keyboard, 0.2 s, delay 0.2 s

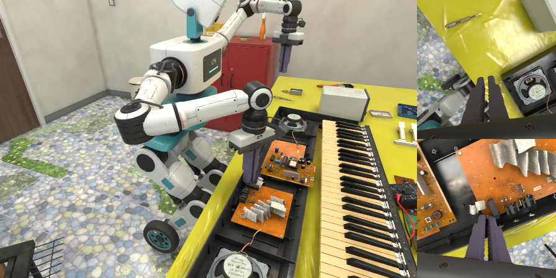R 120 476 594, 0 100 0, -83 0 -56, 6. L 353 309 1197, 0 100 0, 69 0 -72, 8. Base. Camera 516, 0 50 87, 100 0 0

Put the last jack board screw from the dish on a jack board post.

R> d2 r1 w1 e12
